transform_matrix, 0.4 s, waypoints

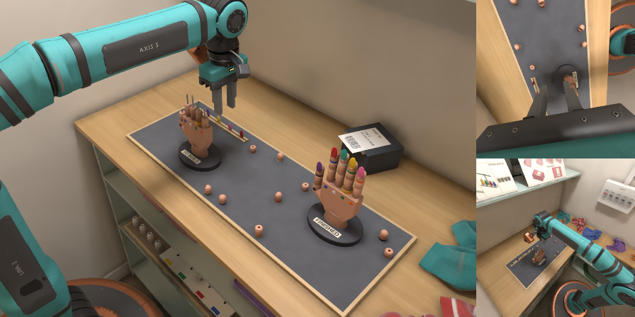R 562 131 1047, 0 0 -100, -95 -30 0, 31. Camera 224 -632 1604, 33 68 -66, 90 -44 0
matrix: 0.305 -0.952 -0.005 0.562 -0.952 -0.305 0.000 0.131 -0.001 0.005 -1.000 1.047; gripper: 0.031

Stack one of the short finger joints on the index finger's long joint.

matrix: 0.305 -0.952 -0.002 0.647 -0.952 -0.305 -0.003 0.139 0.003 0.003 -1.000 0.917
